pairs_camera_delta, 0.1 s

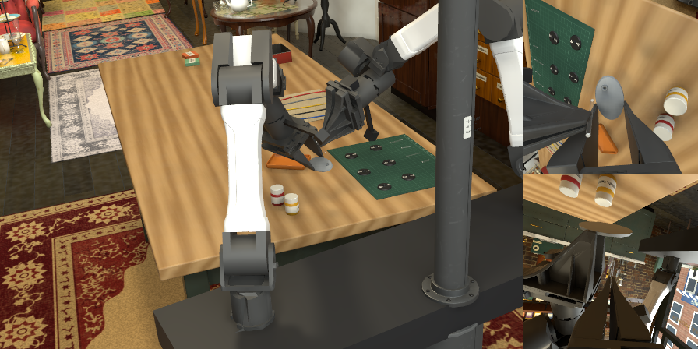R 128 -68 1433, -75 60 -27, 59 43 -69, 2. L 114 -30 1478, 43 57 69, -56 77 -29, 33. Camera 1526, -9 -90 -43

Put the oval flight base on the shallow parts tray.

R: position x=-3 y=+4 z=+1 rotation rx=+0.0 ry=+0.0 rz=+0.0 grip=-2 | L: position x=-1 y=+0 z=+0 rotation rx=+0.4 ry=+0.7 rz=+0.1 grip=-5
